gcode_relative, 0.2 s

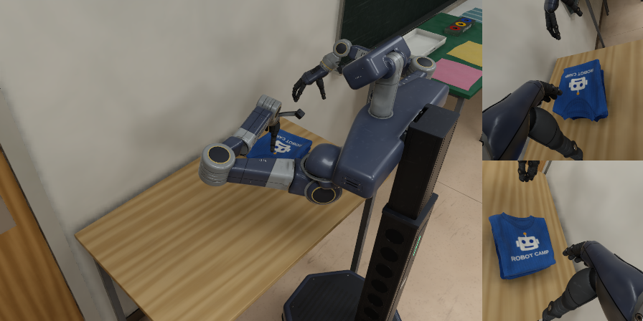R 446 -336 251, 1 2 -100, 71 71 2, 96, tips 15 -12 123, 21 106 124, 4 106 126, -13 107 121, -27 101 104. L 401 -9 260, -1 2 -100, -54 84 2, 96, tips 15 12 123, 21 -106 124, 4 -106 126, -13 -107 121, -27 -101 104. Base. Camera -317 1046 1244, 49 -59 -65, -78 -62 -3

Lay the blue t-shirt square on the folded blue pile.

T1 G91 G1 X-9.2 Y-6.5 Z5.6 A-0.5 B0.2 C-4.1 S96.0
T2 G91 G1 X-1.1 Y23.5 Z4.9 A-0.6 B-0.3 C2.8 S96.0
